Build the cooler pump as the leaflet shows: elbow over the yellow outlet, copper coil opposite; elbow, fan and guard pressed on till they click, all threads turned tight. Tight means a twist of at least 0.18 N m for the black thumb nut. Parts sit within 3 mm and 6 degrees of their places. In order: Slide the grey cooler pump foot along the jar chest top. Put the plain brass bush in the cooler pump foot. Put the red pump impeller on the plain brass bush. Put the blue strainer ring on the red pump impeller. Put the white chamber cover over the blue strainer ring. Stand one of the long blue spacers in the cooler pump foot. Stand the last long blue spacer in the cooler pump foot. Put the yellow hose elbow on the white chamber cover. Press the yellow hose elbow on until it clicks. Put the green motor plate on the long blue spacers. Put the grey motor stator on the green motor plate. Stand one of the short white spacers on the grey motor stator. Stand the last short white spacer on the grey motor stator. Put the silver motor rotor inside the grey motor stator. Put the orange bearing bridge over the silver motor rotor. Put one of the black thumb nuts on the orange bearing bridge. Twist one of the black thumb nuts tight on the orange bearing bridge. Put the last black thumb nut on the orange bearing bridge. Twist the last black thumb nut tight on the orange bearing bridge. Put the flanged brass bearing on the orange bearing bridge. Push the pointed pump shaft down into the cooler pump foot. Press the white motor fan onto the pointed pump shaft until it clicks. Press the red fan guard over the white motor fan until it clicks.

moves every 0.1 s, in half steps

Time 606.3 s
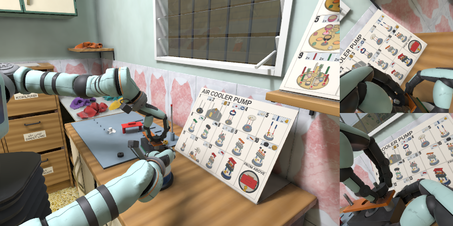C518 R490583404462526589592500539040t512514605i517566605m503566605e425579314 L491571403500600500406500467019t512477604i518447605m503445605e423541455

L495498502500588500500
L496498503500584500500t500492498i499505499
L497496501498552499500t500497500i500502500m500501500
L497496501498518499500t499500500i500499500m500499500
L497498501t499501500m500498500
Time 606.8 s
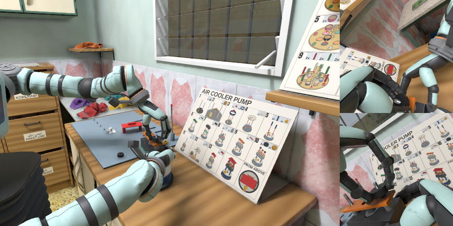C518 R490583404463526589592500539040t512514605i517566605m503566605e425579313 L491571403501600500404501529021t513478605i518446606m503445606e423545466

Lt499501500i500498500m500497500
L497498501499500502500t499502500i500498500m500497500
Lt499506500i500493500m500494500
Lt500511500i500488500m500489500
Lt500515500i500484500m500485500
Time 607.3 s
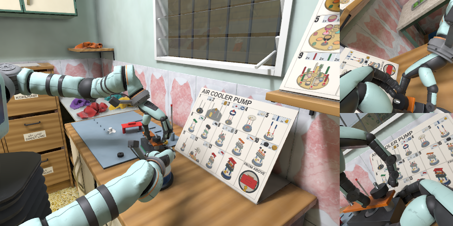C518 R490583404462526589592500539040t512514605i517566605m503566605e425579313 L491571403500600500404500529038t512487605i518436606m503435606e423545466

Lt500513500i500486500m500487500
hold
hold
hold
hold
L502498501
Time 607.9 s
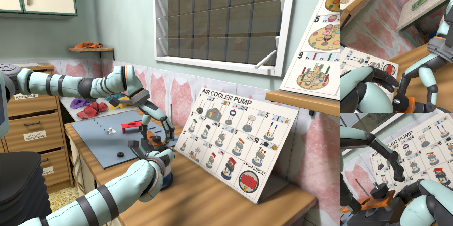C518 R490583404462526589592500539040t512514605i517566605m503566605e425579313 L491571403500600500404500529060t512497605i518425606m503425605e423545466

L519500499
L534502496
L531500506
L523496515
L524496514t500496500
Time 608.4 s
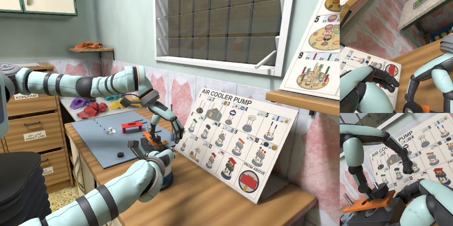C518 R490583404463526589592500539040t512514605i517566605m503566605e425579314 L498572404499600500404499529065t513502604i518425606m503425605e423543461

L526498503t500494501
L523496488t501492501
L517496478t502491501
L503496470t504492501
L490496469t506495500
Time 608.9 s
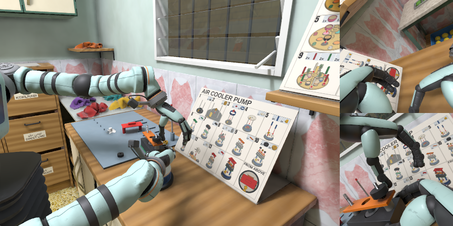C518 R490583404462526589592500539040t512514605i517566605m503566605e425579313 L503572400499600500404499529054t508492605i518425606m503425605e423540453

L479496477t508499500
L469496485t507503500
L468498500t505506500
L469498515t502508500
L479496525t500507500
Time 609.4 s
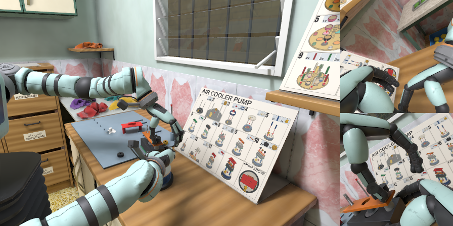C518 R490583404462526589592500539040t512514605i517566605m503566605e425579313 L497572399500600500404500529055t519492605i518425606m503425605e423543457

L491498529t497508500
L504498530t494507500
L515498527t493504499
L522498517t491500500
L527496506t491495500
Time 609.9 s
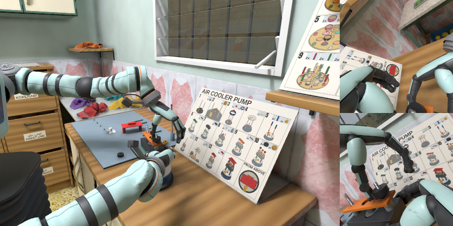C518 R490583404463526589592500539040t512514605i517566605m503566605e425579314 L500572405500600500404500529068t513505604i518425606m503425605e423543460

L525496489t494492500
L517496478t498491500
L504496472t502493500
L492496470t504495501
L479496477t507498501
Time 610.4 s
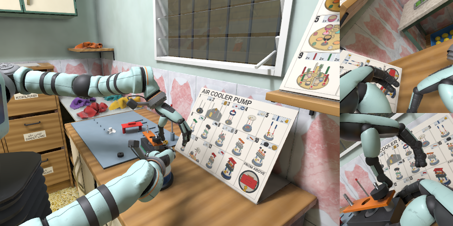C518 R490583404462526589592500539040t512514605i517566605m503566605e425579313 L502572399500600500404500530054t505491603i518425606m503425605e423540452

L469496485t509501501
L466498499t510507501e501510526
L468500512t508512501e501510535
L476498526t503514500
L489498533t498512499
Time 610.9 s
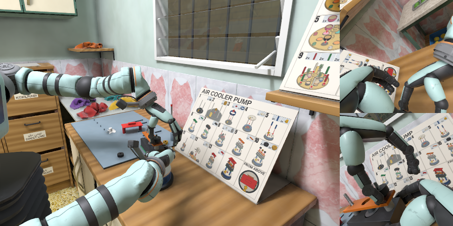C518 R490583404463526589592500539040t512514605i517566605m503566605e425579314 L496572400500600500404500529058t520495605i518425606m503425605e423543459

L503498531t495509499
L516498525t494506499
L523498515t492501500
L526496503t492497500
L524496490t494494501
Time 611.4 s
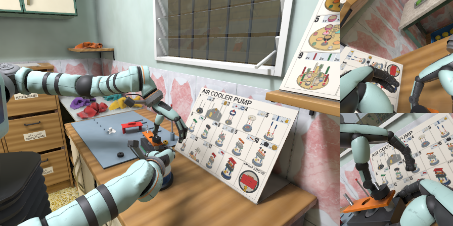C518 R490583404463526589592500539040t512514605i517566605m503566605e425579314 L500572404500600500404500529068t512506603i518425606m503425605e423542459

L517496478t498492501
L505496471t501492501
L492496470t505492501
L478496474t510493501
L470498481t514497502
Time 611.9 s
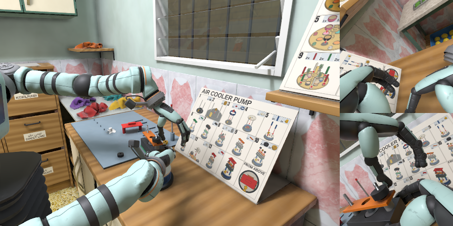C518 R491583404462526589592500539040t512514605i517565605m503566605e425578313 L501571398500600500405500530049t503486603i518425606m503425605e423540453

L464498494t515504502
L466500511t514511501
L476500526t507514500
L489498533t502514499
L504498530t498511499
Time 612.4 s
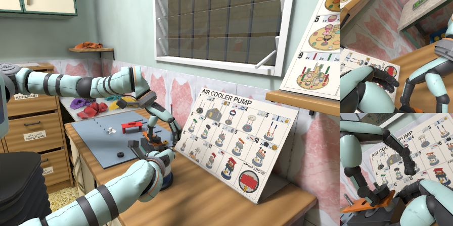C518 R490583404463526589592500539040t512514605i517566605m503566605e425579313 L496572402500600500404500529061t522498604i518425606m503425605e423544461

L516498525t497507499
Rt504538485i500473492m500485496 L523496515
L525496505t493498501
L524496490t492493501
L520496477t493489501
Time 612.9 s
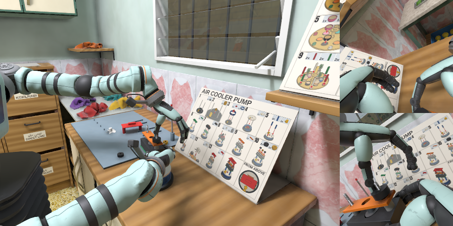C518 R490583404463526589592500539040t512514604i518566605m503566605e425579314 L502572404500600500404500529071t512508603i518425606m503425605e423541457

L506496469t499487501
L493496468t504490501
L478496474t509493501
L468498480t513497501
L464498494t514504501
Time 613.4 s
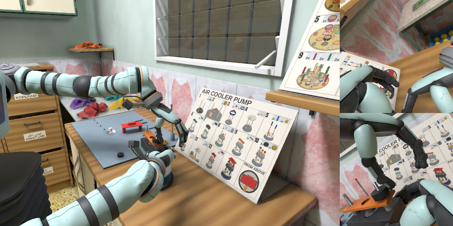C518 R491583404462526589592500539040t513514604i518566605m503566605e425579313 L500571397500600500405500530048t511485604i518425606m503425605e423541453

L468498512t511510501
L477498524t505512501
L489500533t500513500
L503498531t497510500
L515498527
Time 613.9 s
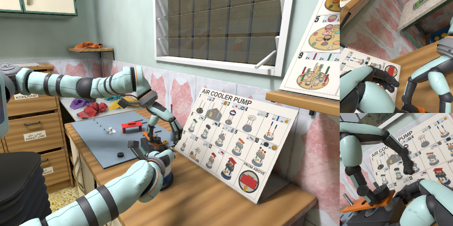C518 R490583404463526589592500539040t512514604i518566605m503566605e425579313 L497572403500600499404500529064t525501604i518425606m503425605e423544461

L522498517t491504500
L526496508t488498500
L525496496t487492501
L522498485t486487501
Rt503535487i499470491m500483495 L514498476t486482502
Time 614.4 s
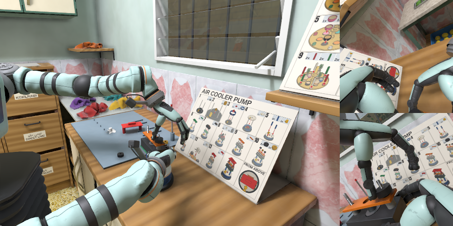C518 R491583403463526589592500539039t512517604i518569606m503569606e426578314 L502572401499600500404499529075t518513602i518425606m503425605e423541455

L502498471t488479501
Rt505534487i499470492m501482495 L480498475t490476501
L459498484t495473500
L453498517e501520556
L458496550t502483499
